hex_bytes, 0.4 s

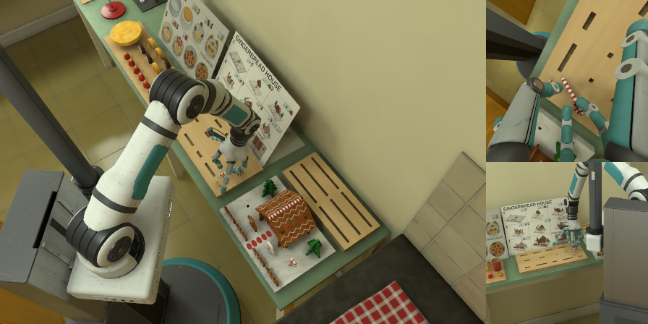R -130 1296 742, -32 94 -9, 93 33 15, 34, tips 0 -25 147, 113 -37 129, 15 20 147, -15 20 147, -111 -36 131. Base. Camera 1370, -5 86 50, 100 6 0

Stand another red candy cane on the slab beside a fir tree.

8008188418178528BCC93800800800800800800800800800800800800800800800800800800
